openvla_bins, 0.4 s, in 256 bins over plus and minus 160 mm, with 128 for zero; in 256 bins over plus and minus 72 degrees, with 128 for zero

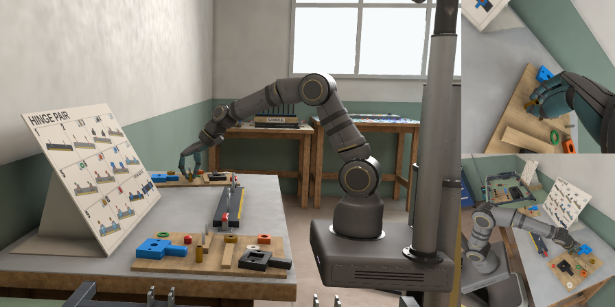R -128 68 1357, -2 99 17, -100 -3 7, 9, tips 13 29 105, 20 50 105, 5 50 106. Base. Camera 327, 2 -99 -17

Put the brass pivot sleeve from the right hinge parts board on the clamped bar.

128 128 128 128 128 128 0 128 132 126 128 127 128 128 127 127 128 128 128
